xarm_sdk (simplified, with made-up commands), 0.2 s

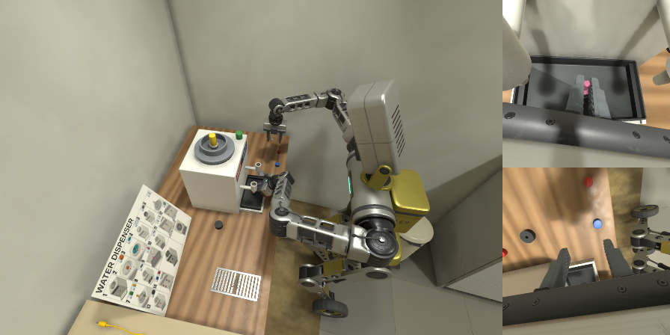R 419 -381 184, -1 0 -100, -100 3 1, 50. L 483 -142 60, 71 -15 -68, -20 -98 0, 9. Base. Camera 357 568 1066, 13 -64 -76, -98 -18 -1
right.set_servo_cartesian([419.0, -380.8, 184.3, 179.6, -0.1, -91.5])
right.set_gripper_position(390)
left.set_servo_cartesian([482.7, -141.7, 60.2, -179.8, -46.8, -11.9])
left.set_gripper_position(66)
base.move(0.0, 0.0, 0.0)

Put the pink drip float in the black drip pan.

right.set_servo_cartesian([418.9, -380.7, 184.6, 179.6, -0.1, -91.5])
left.set_servo_cartesian([483.9, -141.4, 56.1, -180.1, -46.4, -11.7])
left.set_gripper_position(0)
